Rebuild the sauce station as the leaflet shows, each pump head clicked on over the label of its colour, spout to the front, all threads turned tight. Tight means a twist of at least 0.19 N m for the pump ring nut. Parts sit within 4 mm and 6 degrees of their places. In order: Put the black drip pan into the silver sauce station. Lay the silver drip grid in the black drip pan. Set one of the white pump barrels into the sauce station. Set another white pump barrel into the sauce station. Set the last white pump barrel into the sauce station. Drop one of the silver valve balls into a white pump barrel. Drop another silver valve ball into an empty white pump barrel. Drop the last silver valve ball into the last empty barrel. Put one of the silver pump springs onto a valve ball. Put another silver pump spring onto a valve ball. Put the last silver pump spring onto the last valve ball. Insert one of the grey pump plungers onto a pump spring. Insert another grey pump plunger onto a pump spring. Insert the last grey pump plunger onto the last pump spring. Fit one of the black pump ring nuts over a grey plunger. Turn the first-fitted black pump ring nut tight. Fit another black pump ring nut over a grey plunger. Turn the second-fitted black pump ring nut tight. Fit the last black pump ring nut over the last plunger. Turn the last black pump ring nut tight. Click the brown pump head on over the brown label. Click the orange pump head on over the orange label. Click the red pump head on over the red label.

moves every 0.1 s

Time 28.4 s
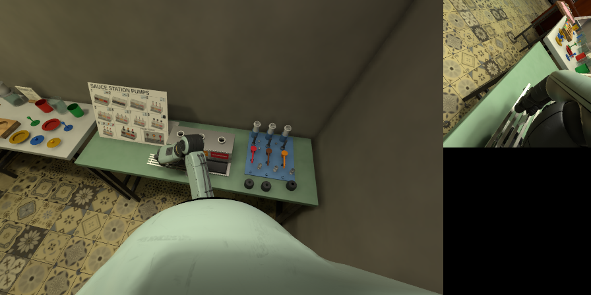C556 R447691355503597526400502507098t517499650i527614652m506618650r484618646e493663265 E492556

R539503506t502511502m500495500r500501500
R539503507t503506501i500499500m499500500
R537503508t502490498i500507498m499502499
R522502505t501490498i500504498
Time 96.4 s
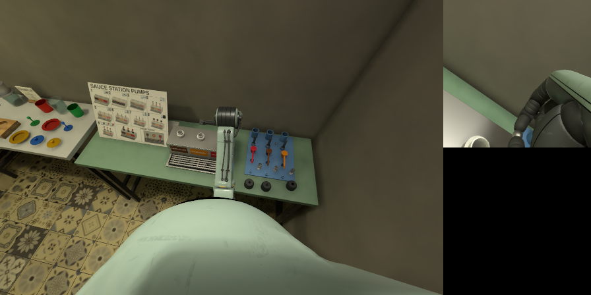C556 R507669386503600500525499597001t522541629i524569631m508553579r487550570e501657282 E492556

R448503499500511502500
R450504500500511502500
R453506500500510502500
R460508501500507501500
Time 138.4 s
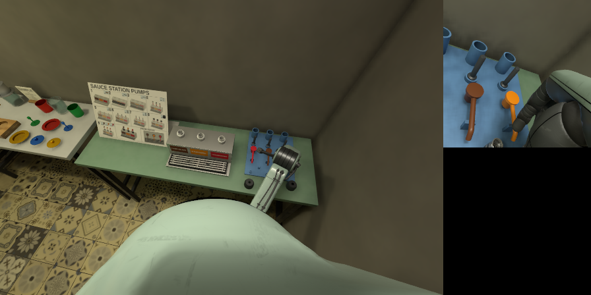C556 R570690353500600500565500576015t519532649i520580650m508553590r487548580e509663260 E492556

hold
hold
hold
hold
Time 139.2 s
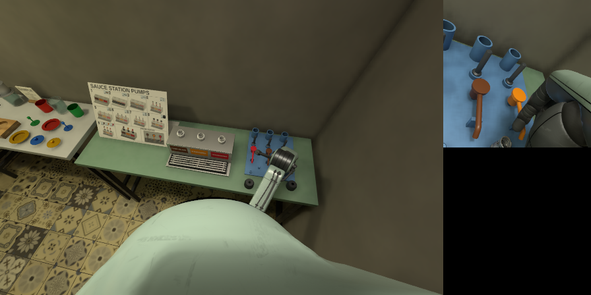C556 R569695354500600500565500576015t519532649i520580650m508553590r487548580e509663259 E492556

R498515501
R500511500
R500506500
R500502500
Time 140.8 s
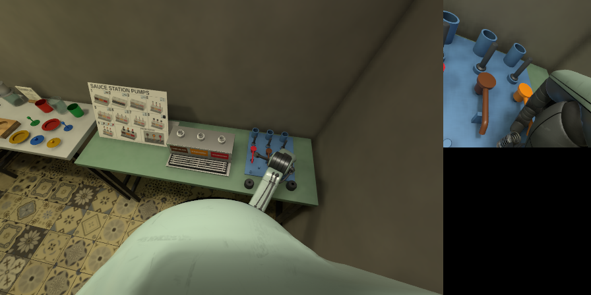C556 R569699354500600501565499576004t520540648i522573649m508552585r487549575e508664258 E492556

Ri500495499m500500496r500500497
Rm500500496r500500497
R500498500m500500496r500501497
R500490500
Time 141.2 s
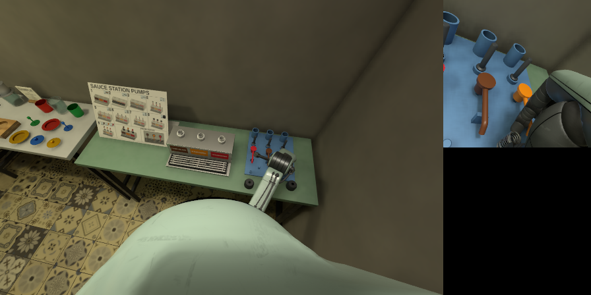C556 R569698354500600500565500576004t520540648i521574650m508552580r487549571e508664258 E492556

R499480500m500501497r500501498
R496473501
R491471503r500501498
R478473508
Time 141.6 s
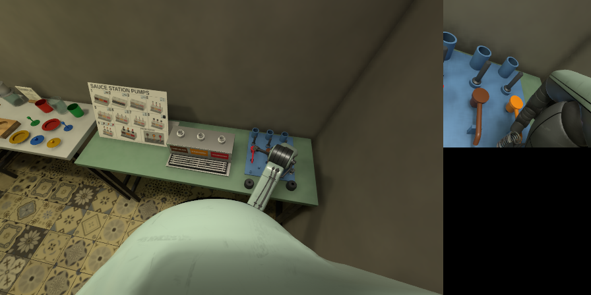C556 R567688355500600501565499576004t520540648i521574650m508553578r487550570e509663260 E492556

R465477513
R459478515
R458478515
R458477515
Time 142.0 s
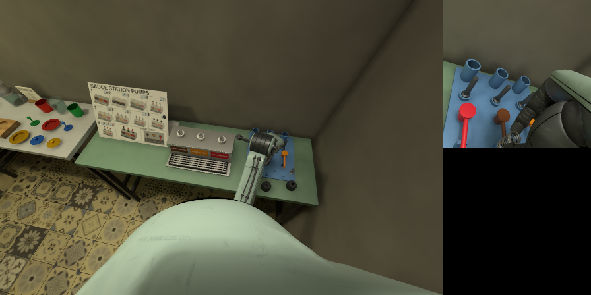C556 R548677362501600501565499576004t520540648i521574650m508553578r487551569e507663264 E492556

R457478515
R457479515
R457480515
R456482516
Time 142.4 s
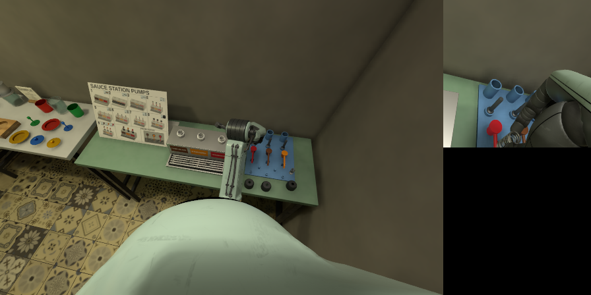C556 R529667368501600501565499576004t520540648i521574650m508553578r487551569e503661272 E492556

R455485516
R454489516
R453492516
R453496517499500501500
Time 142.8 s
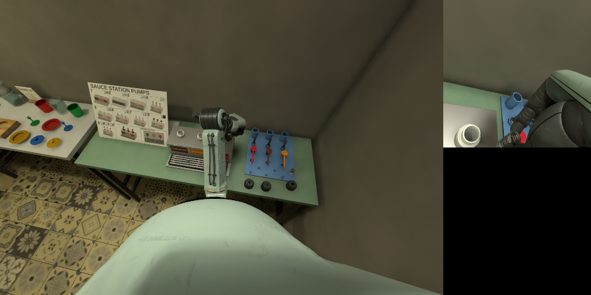C556 R508663375501600500565499576004t520540648i521574650m508553578r487551569e497658280 E492556

R453498517
R453500516
R453500516
R455501516
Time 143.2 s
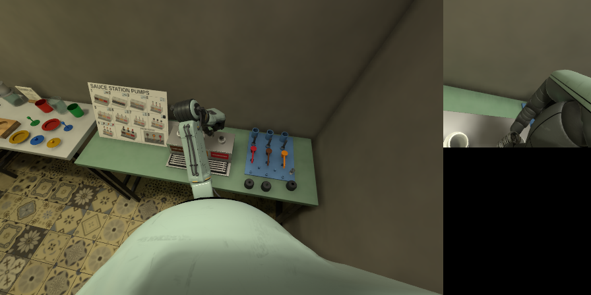C556 R487663383501600500565500576004t520540648i521574650m508553578r487551569e488655287 E492556

R460501514
R470501510
R480500507
R491500503
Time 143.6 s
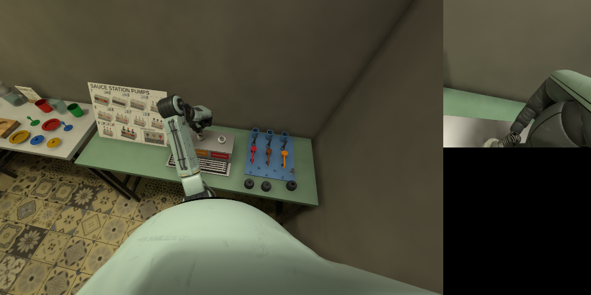C556 R475663387500600500565500576004t520540648i521574650m508553578r487551569e482652292 E492556

hold
hold
R500505499501500501500
R500511499
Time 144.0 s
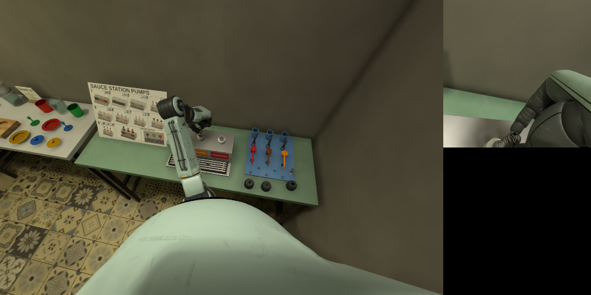C556 R475665387499600500565500576004t520540648i521574650m508553578r487551569e482652291 E492556

R500514500
R500514500
R500513500
R500511499
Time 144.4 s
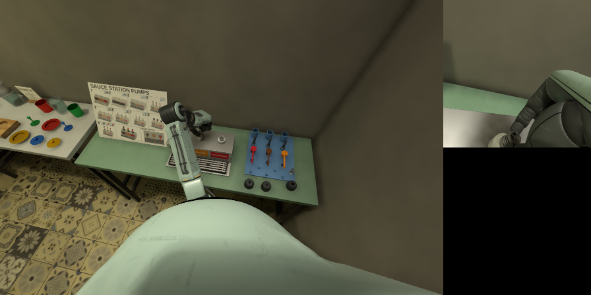C556 R475670387499600500565500576004t520540648i521574650m508553578r487551569e483653289 E492556

R500506499
R500502500
hold
hold
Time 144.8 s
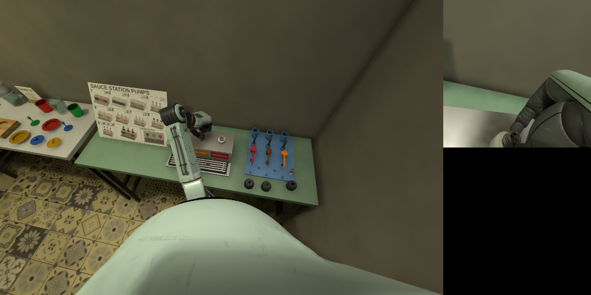C556 R475672387499600501565500576004t520540648i521574650m508553578r487551569e483654288 E492556

Rt500504499i501496499
Rt500501500i500499500
Rt500499500i500501500
hold
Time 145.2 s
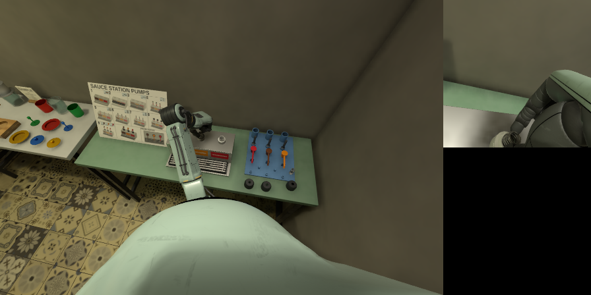C556 R475672387499600501565500576006t519539649i521575650m508553578r487551569e483654288 E492556

Rt500499500i500501500
Ri500501500
Rt500498500i499502500
hold
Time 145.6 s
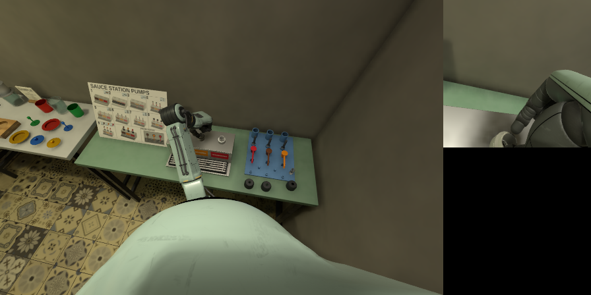C556 R475672387499600501565500576007t519538649i521576650m508553578r487551569e483654288 E492556

Ri500501500m500499503r500499504
Rt500498500m500498505r500499506
R500498500m500497506r500498508
R500490500m500500508r500499506
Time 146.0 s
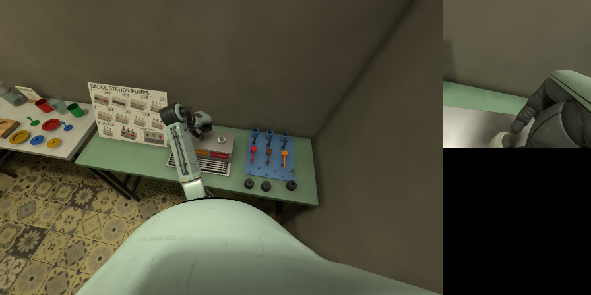C556 R475671387499600500565500576009t519535648i521577650m508551583r487549576e483654288 E492556

R503481499t500498500i499502500r500499505
R517483495t500497500i499503500
R533490489m499501502
R544497486
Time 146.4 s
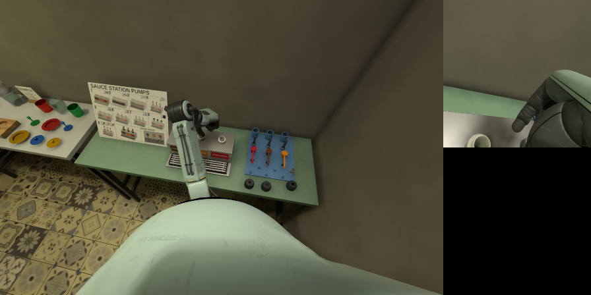C556 R483665384499600501565500576014t519533649i520579650m508552588r487548579e486654288 E492556

R547502485m500500501
R548504485m500500501
R547504484
R547505484
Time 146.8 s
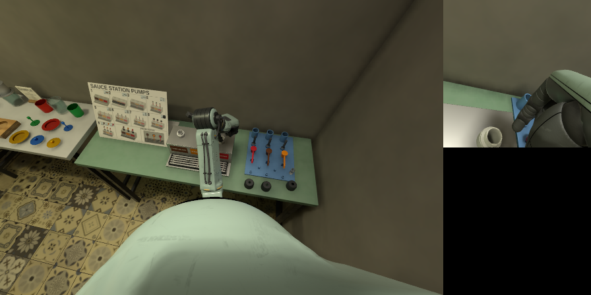C556 R503666377499600501565500576015t519533648i520580650m508552589r487548579e495658281 E492556

R548507485
R548508485
R547510485
R546511485
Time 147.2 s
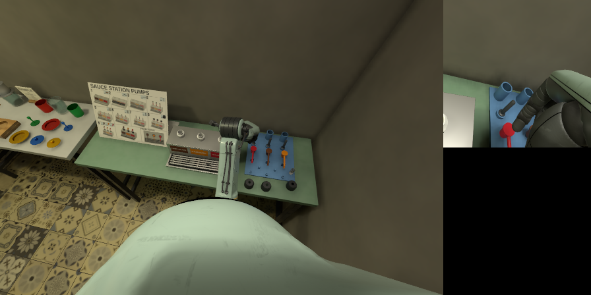C556 R525670371499600501565500576015t519533648i520580650m508552589r487548579e501661273 E492556

R545512485
R546513485
R546514485
R546514485
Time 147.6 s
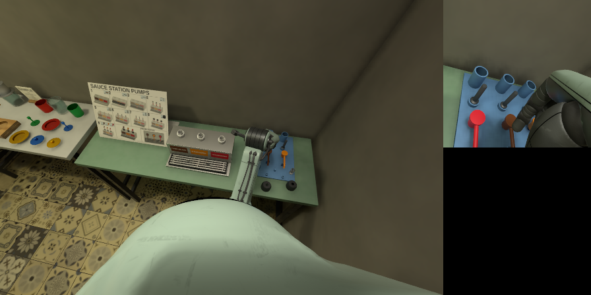C556 R545676364499600501565500576015t519533648i520580650m508552589r487548579e506662267 E492556

R545514485
R545514485
R545514485
R546514485500500499500
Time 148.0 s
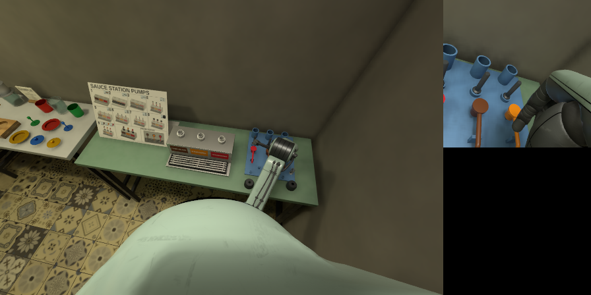C556 R568683356499600500565501576015t519533648i520580650m508552589r487548579e511662264 E492556

R546513485
R543512486
R538512487
R529509490
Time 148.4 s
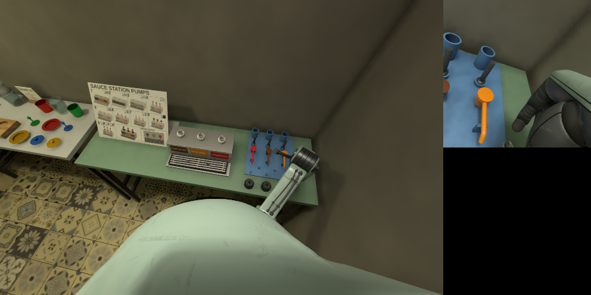C556 R586689350499600500565501576015t519533648i520580650m508552589r487548579e516661264 E492556

R519505494
R509502497
hold
R500500500
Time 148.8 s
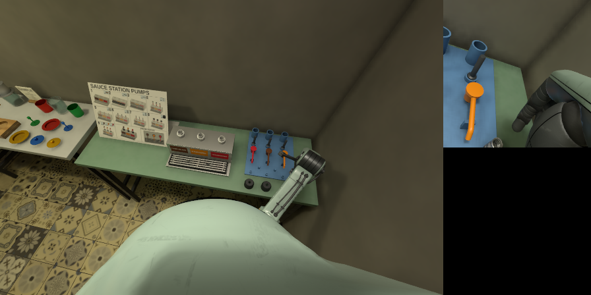C556 R590689349499600500565500576015t519533648i520580650m508552589r487548579e518661264 E492556

hold
R499501500
R498506502
R496512503
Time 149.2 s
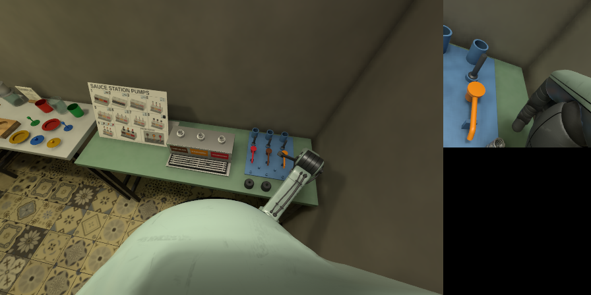C556 R589691350499600500565500576015t519533648i520580650m508552589r487548579e518661264 E492556

R496516503
R497517502
R498515501
R499511501
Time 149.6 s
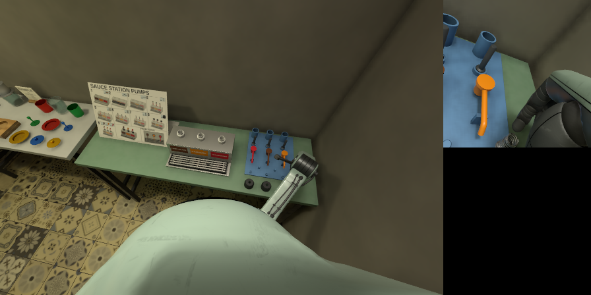C556 R588698351499600500565500576015t519533648i520580650m508552589r487548579e516662263 E492556

R500506500
hold
hold
Rt500501500i500498500
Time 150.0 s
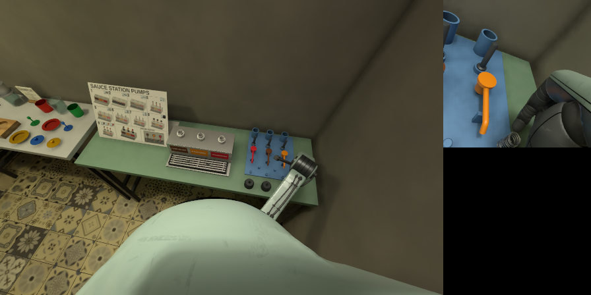C556 R588699351500600500565500576015t519533648i520580650m508552589r487548579e516662263 E492556

Rt501505500i501495500
Rt501508500i501495500
Rt501504500i501495500
Rt500504500i500495500
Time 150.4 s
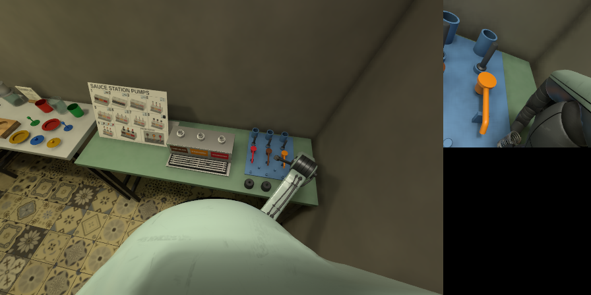C556 R588699351500600500565500576006t520538649i521575650m508552589r487548579e516662262 E492556

Rt500503500i500495500
Rt500500499i500499500
Rt501504498i501496498m500500498r500500499
Rt501506498i501494498m500500496r500500496
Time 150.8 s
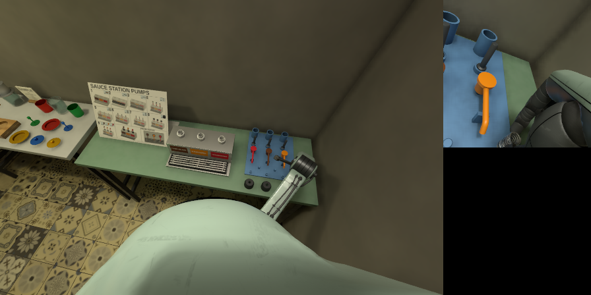C556 R588699351500600500565500576005t520539648i521573650m508553589r487548579e516662262 E492556

hold
Rm500500496r500500496
Rm500500496r500500497
Rm500500496r500500497
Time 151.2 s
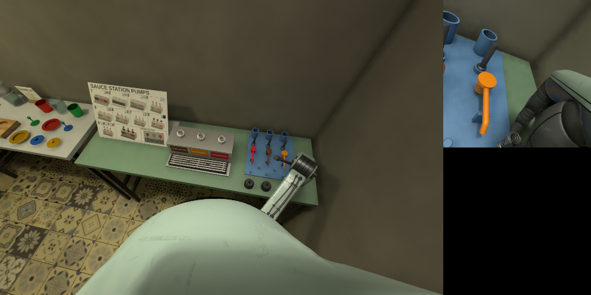C556 R588699351500600500565500576005t520539648i521572650m508553583r487548574e516662262 E492556

R500498500m500500496r500501497
R500489500
R499479501m500500497r500501498
R495473502
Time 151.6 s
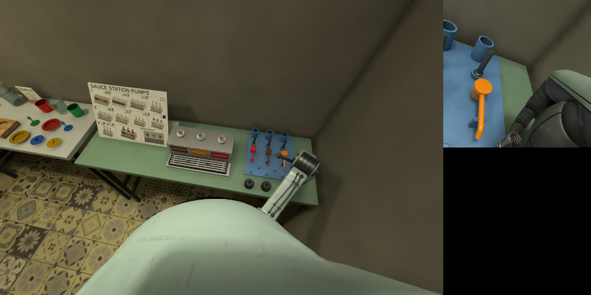C556 R587693351500600501565500576005t520539648i521572650m508553579r487549571e516662263 E492556

R489472504m500501498r500501498
R475475509
R461480514
R455483516
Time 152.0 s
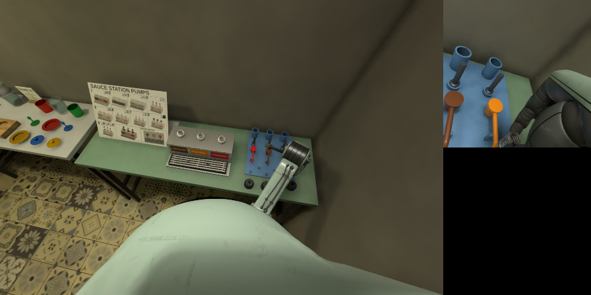C556 R575683355500600501565499576005t520539648i521572650m508554578r487550569e514662265 E492556

R454483517
R455483517
R455483517
R454483517
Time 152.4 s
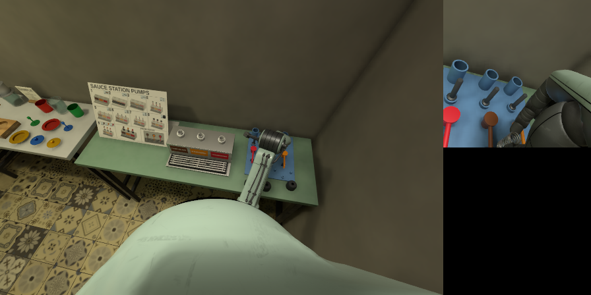C556 R554675363500600501565499576005t520539648i521572650m508554578r487550569e509662268 E492556

R454483517
R454483517
R455484516
R454485516
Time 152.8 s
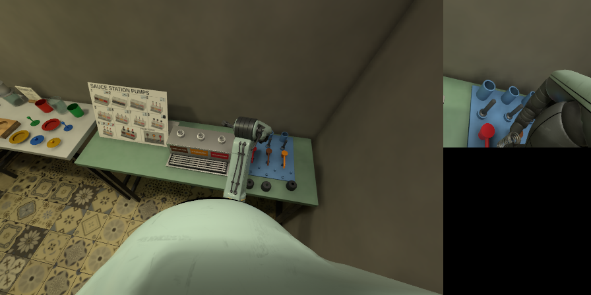C556 R534668370500600501565499576005t520539648i521572650m508554578r487550569e505660274 E492556

R454486517
R453489517
R453492517
R454496517499500500500
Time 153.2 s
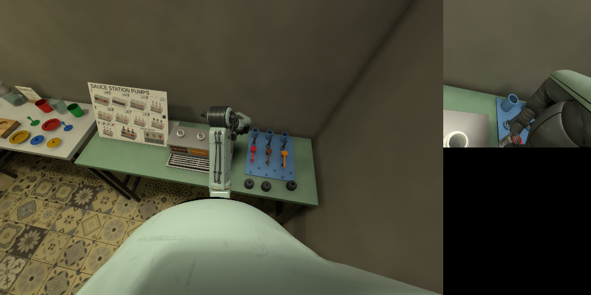C556 R513663378500600500565500576005t520539648i521572650m508554578r487550569e499658281 E492556

R458498515
R468499512
R480500507
R490500503
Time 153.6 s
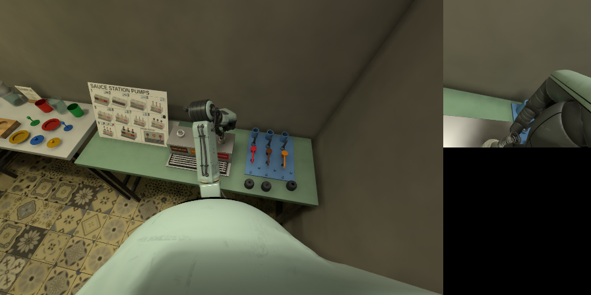C556 R502663382501600499565500576005t520539648i521572650m508554578r487550569e493655286 E492556

hold
hold
hold
R501506500
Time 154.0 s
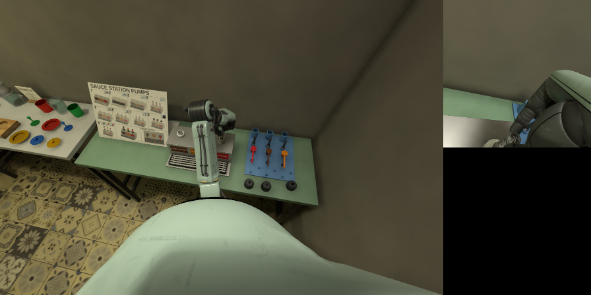C556 R501663382500600500565500576005t520539648i521572650m508554578r487550569e493655287 E492556

R501512499501500501500
R501514499
R501514500
R500513500
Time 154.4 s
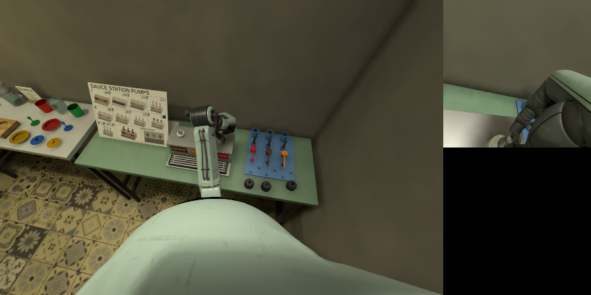C556 R501670382499600500565500576005t520539648i521572650m508554578r487550569e494657283 E492556

R500511500
R500506500
hold
hold
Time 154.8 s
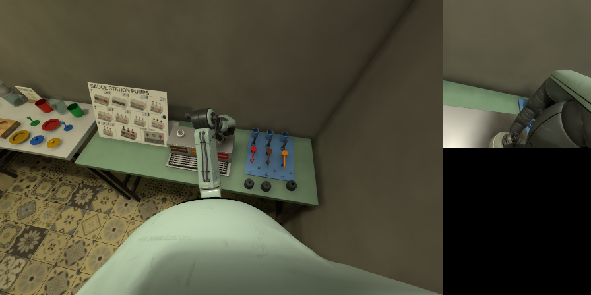C556 R501672382499600500565500576005t520539648i521572650m508554578r487550569e494658282 E492556

R500500500
Rt500504499i500496499r500501500
Rt500501500i500499500r500501500
Rt500499500i500501500r500499500
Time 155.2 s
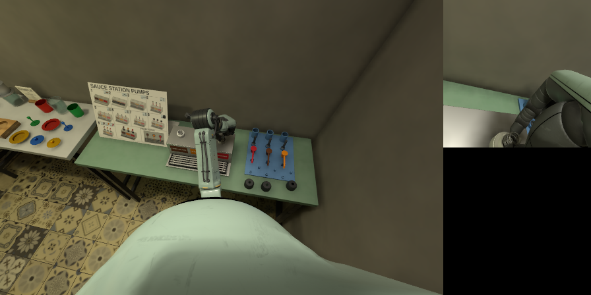C556 R501672382499600500565500576006t519539648i521573650m508554578r487551569e494658282 E492556

Rr500499500
Rt500499500i500501500
Rt500499500i500501500
Rt501498500i500502500
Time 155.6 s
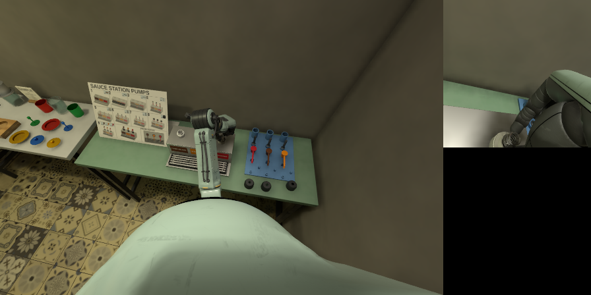C556 R501672382499600500565500576008t519537648i521574650m508554578r487550569e494658282 E492556

hold
Rt500499500i499503500m500500502r500499504
Rm500501505r500499507
R500498500m500499508r500499507
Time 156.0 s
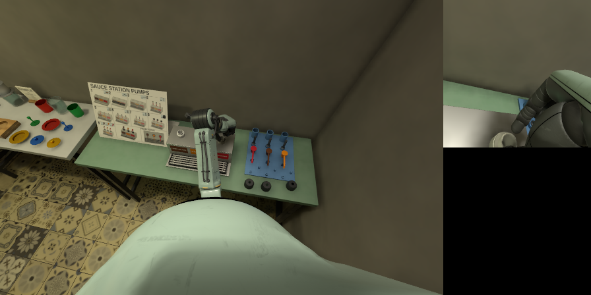C556 R501672382499600500565500576011t520536648i521578650m508554581r487549574e494658282 E492556

R500490500m500500505r500500506
R502483501
R514485504m500500503
R528492507499501500500t500499501m500500503r500500501
